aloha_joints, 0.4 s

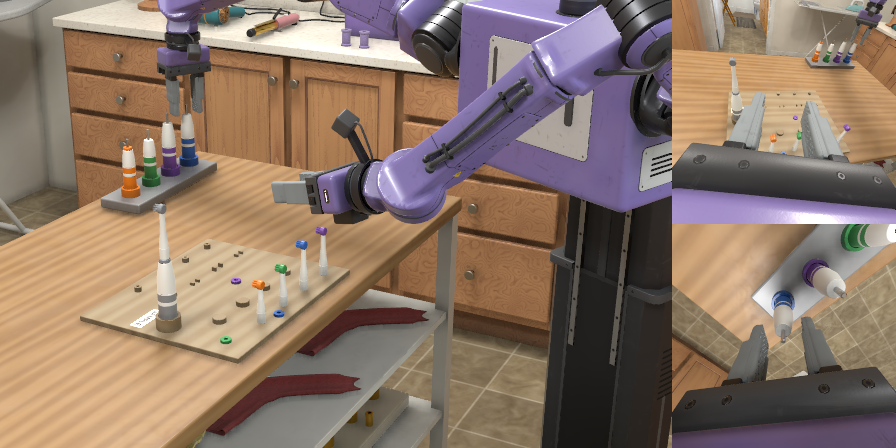R joints 149 65 -52 41 19 -83 47, 228 -830 142, 0 0 -100, 99 -10 0, 39. L joints 127 15 36 107 96 -40 37, 489 -100 239, 15 -96 -25, -99 -15 -1, 42. Torso joints 785. Base. Camera 1300 1019 742, -57 -73 -37, -79 62 0
[2.214, 0.264, 0.635, 1.862, 1.670, -0.703, 0.648, 0.45, 2.607, 1.142, -0.899, 0.718, 0.324, -1.445, 0.813, 0.42, 0.785, 0.000, 0.000, 0.000]

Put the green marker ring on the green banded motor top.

[2.226, 0.277, 0.627, 1.873, 1.657, -0.708, 0.661, 0.45, 2.710, 0.851, -1.048, 1.117, 0.388, -1.286, 0.496, 0.33, 0.786, 0.000, 0.000, 0.000]
